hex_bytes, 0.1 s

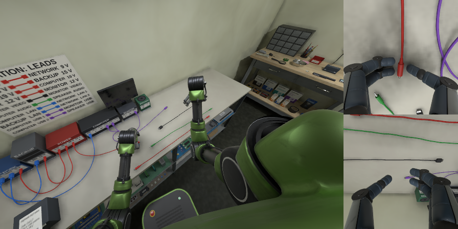R 122 555 580, -22 96 20, -68 0 -73, 37, tips 0 -28 145, 12 28 146, -12 26 146. L -246 751 363, -1 100 3, -25 -4 97, 21, tips 0 19 129, 12 -19 130, -12 -18 130. Base. Head -24 50. Camera 1601, 0 77 64, 100 0 0

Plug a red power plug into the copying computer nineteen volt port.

800800800800800800D9A80088E7C28007A47DD8007A57DD800800800800800800D4F800800800800800800800800800800800800800800
